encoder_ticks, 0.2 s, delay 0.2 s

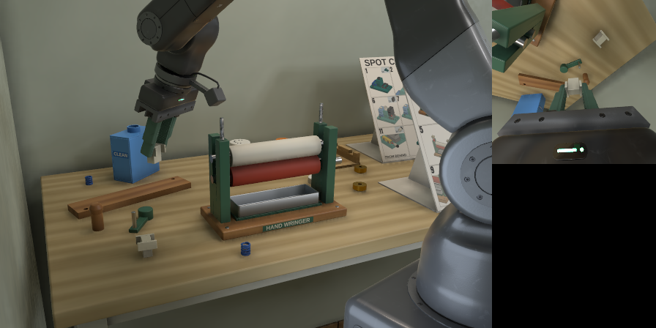R joints -23 34 92 1 32 -2, 587 155 988, 34 16 -93, -41 91 0, 29. Torso joints 482. Base. Camera -160 549 1230, 74 -60 -32, -63 -78 0
1788,2433,3091,2063,2416,2023,29,482,0,0,2048

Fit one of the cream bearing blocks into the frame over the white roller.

1825,2327,3153,1883,2496,2447,0,482,0,0,2048
